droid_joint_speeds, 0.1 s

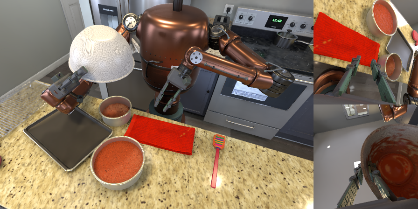R joints 35 34 -13 78 -11 72 85, 599 -202 367, -3 76 65, -100 4 -9, 18. L joints 67 59 -50 133 -113 78 93, 447 54 136, 43 -36 -83, 2 -91 41, 37. Torso joints 424. Camera 1029 175 712, -70 -18 -70, -28 96 4

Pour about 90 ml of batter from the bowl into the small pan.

[-0.02, -0.22, 0.24, 0.02, -0.03, -0.09, -0.51, 1.00, 0.00, 0.00, 0.00, 0.00, 0.00, 0.00, 0.00, 0.73, 0.000]
